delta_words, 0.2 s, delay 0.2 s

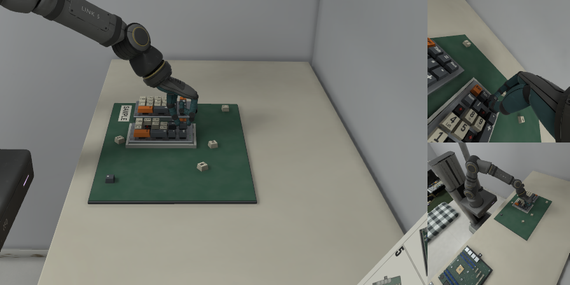R -52 554 1104, 1 100 0, 100 -1 3, 3, tips 13 29 104, 13 52 105, 6 37 53. Base. Camera 607, 1 48 88, 100 -3 0

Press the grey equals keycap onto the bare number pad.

R left 1 down 10 near 1 ccw 2 close 3t501511497i502490497m500500500 B500500500
